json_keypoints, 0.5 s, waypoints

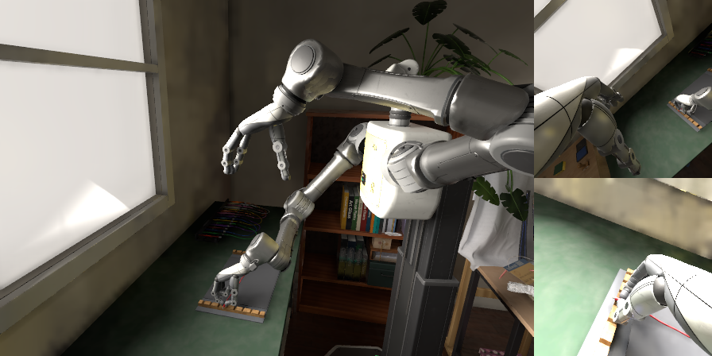R 602 160 20, 6 30 -95, 98 -20 0, 0, tips 18 43 122, 19 59 123, 6 47 78, -11 44 70. L 482 381 548, 0 0 -100, -94 34 0, 104, tips 9 10 133, 25 -112 135, 6 -113 135, -11 -113 131. Base. Camera 451 1007 718, 2 -96 -29, -100 -3 2
{"right": {"points": [594.5, 123.7, 134.2, 592.0, 161.6, 19.9, 611.7, 157.7, 20.0], "thumb": [18.4, 42.9, 121.7], "index": [19.4, 58.7, 122.9], "middle": [6.4, 46.7, 77.9], "ring": [-11.1, 43.6, 69.7]}, "left": {"points": [481.7, 380.9, 667.8, 423.6, 402.4, 547.8, 539.9, 360.3, 547.7], "thumb": [8.8, 10.0, 133.1], "index": [24.9, -112.4, 134.9], "middle": [6.5, -112.6, 135.3], "ring": [-11.3, -113.3, 131.3]}, "base": [0.0, 0.0, 0.000]}

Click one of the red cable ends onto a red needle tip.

{"right": {"points": [594.4, 123.0, 154.0, 591.9, 160.8, 39.7, 611.5, 156.8, 39.7], "thumb": [18.4, 47.9, 120.0], "index": [20.3, 54.5, 121.1], "middle": [6.4, 47.7, 73.7], "ring": [-11.1, 44.3, 65.3]}, "left": {"points": [482.3, 380.9, 667.5, 424.1, 402.6, 547.7, 540.4, 360.5, 547.4]}, "base": [0.1, 0.0, 0.000]}
